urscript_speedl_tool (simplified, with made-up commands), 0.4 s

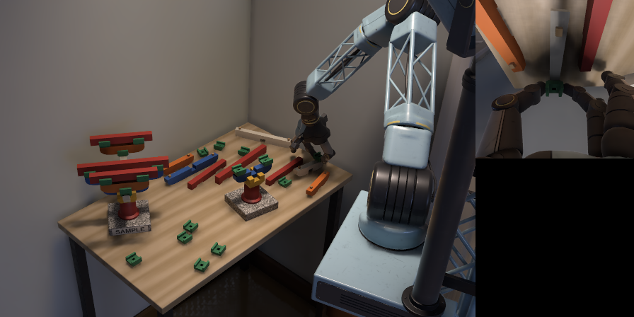R 297 1175 1771, 25 94 24, -66 -2 75, 26, tips 0 -27 176, 30 94 176, 0 23 178, -30 96 176. Camera 1226, 1 56 83, 100 -1 0

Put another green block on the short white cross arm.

speedl(in_tool([-0.001, 0.000, -0.003, 0.00, 0.00, 0.00]), a=5)
rq_move(235)
set_thumb([0.000, 0.000, 0.000])
set_index([0.000, 0.000, 0.000])
set_middle([0.000, 0.000, 0.000])
set_ring([0.000, 0.000, 0.000])
